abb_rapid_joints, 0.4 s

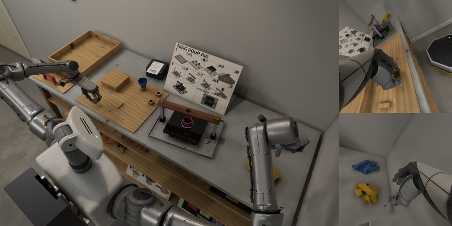R joints 63 96 -31 111 80 -93 58, 567 -519 1203, 1 0 -100, 89 -45 1, 46, tips 14 20 134, 25 82 135, 6 82 135, -11 43 71. L joints 74 114 -89 118 139 -52 -71, 413 487 919, 0 0 -100, -36 93 0, 18, tips 16 -36 133, 25 -70 135, 7 -70 135, -11 -47 60. Torso joints 646. Base. Camera -76 -501 2002, 49 41 -77, 63 -77 0
T_ROB_R: MoveAbsJ [62.6,96.4,-31.0,110.6,79.5,-93.2,57.6], vmax, fine, tool0;
T_ROB_R: g_MoveTo 45.5;
T_ROB_R: Set_thumb [13.6,20.0,134.0];
T_ROB_R: Set_index [25.4,81.8,135.2];
T_ROB_R: Set_middle [6.3,81.6,135.2];
T_ROB_R: Set_ring [-10.7,43.4,71.3];
T_ROB_L: MoveAbsJ [73.6,114.2,-88.8,118.1,138.7,-51.8,-71.1], vmax, fine, tool0;
T_ROB_L: g_MoveTo 17.7;
T_ROB_L: Set_thumb [16.2,-35.8,133.3];
T_ROB_L: Set_index [25.4,-69.6,135.1];
T_ROB_L: Set_middle [6.8,-69.9,134.7];
T_ROB_L: Set_ring [-10.7,-47.0,60.2];
Set_torso [646.1];
Set_base [0.0,0.0,0.0];

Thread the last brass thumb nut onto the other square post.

T_ROB_R: MoveAbsJ [63.2,94.1,-31.1,112.3,79.0,-93.5,58.1], vmax, fine, tool0;
T_ROB_R: g_MoveTo 36.4;
T_ROB_R: Set_thumb [14.1,25.5,133.5];
T_ROB_R: Set_index [25.4,79.8,135.2];
T_ROB_R: Set_middle [6.3,79.6,134.7];
T_ROB_R: Set_ring [-10.9,43.3,70.8];
T_ROB_L: MoveAbsJ [73.8,113.9,-87.2,119.8,135.8,-48.6,-62.6], vmax, fine, tool0;
T_ROB_L: g_MoveTo 3.1;
T_ROB_L: Set_thumb [17.2,-47.0,130.1];
T_ROB_L: Set_index [24.4,-64.0,133.9];
T_ROB_L: Set_middle [6.7,-64.3,132.7];
T_ROB_L: Set_ring [-10.7,-47.1,60.2];
